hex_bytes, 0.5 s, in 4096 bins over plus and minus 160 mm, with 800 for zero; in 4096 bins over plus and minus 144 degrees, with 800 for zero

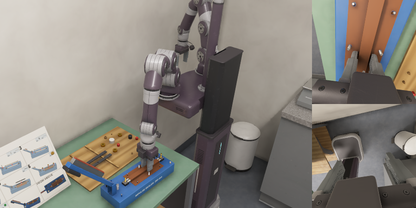R 206 874 2011, 0 100 0, 63 0 77, 94. L 7 1047 1174, 0 100 1, -73 0 68, 29. Base. Camera 1127, 2 51 86, 100 -5 0

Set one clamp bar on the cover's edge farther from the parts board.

7FF8038008008008000008F9B846C68018007EDB92800800800
